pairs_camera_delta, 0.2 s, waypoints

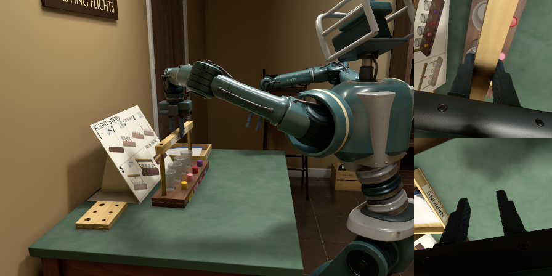R 214 -54 1617, -27 91 30, 93 33 -18, 35. L -109 -14 1261, 3 97 25, 98 2 -20, 23. Base. Camera 488, -3 -97 -25

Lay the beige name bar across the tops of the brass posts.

R: position x=+0 y=+0 z=+0 | L: position x=+0 y=+2 z=+0 grip=-23 | base forward=+0 left=+0 turn_left=+0.0
